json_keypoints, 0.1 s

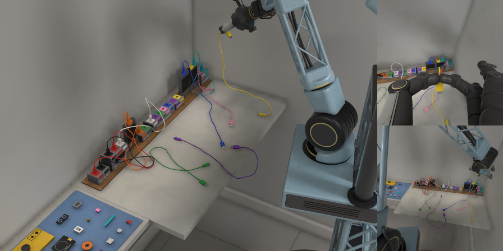R 537 -573 1226, 67 -35 -65, -47 -88 -1, 0, tips 0 -12 159, 30 96 176, 0 7 162, -30 95 175. Base. Camera 116 1435 2290, 22 -76 -61, -96 -27 -2
{"arm": {"points": [455.6, -531.0, 1304.5, 541.3, -564.1, 1226.6, 531.9, -581.7, 1226.4], "thumb": [0.0, -11.7, 158.7], "index": [30.3, 95.6, 175.9], "middle": [0.0, 7.1, 161.6], "ring": [-30.3, 95.0, 175.5]}, "base": [0.0, 0.0, 0.000]}

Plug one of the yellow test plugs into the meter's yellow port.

{"arm": {"points": [474.2, -516.9, 1262.1, 567.8, -552.9, 1195.4, 558.6, -570.7, 1195.1], "thumb": [0.0, 10.1, 142.6], "index": [30.3, 95.4, 176.1], "middle": [0.0, -26.9, 132.4], "ring": [-30.3, 95.1, 175.4]}, "base": [0.1, 0.0, 0.000]}
